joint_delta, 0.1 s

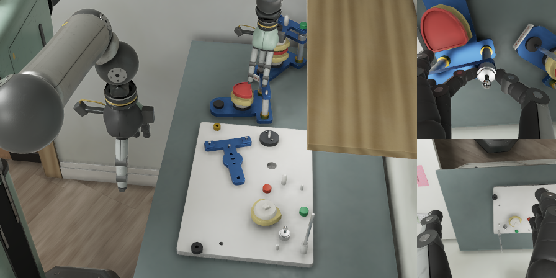R joints 131 37 -104 139 -72 30 103, 351 -134 378, 0 0 -100, 0 100 0, 126, tips 0 -75 145, 23 74 147, 0 74 147, -23 74 147. L joints 90 38 -128 39 -64 28 -4, 626 524 130, -1 0 -100, 21 98 0, 20, tips 0 20 144, 23 -78 145, 0 -18 146, -23 -83 143. Torso joints 896. Base. Camera 585 -939 1223, -6 72 -70, 100 9 0

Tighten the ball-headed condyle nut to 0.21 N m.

R500500500500500499500500 L501503500508502494215485t500487495i500501500m500522491r500502501 B500500500
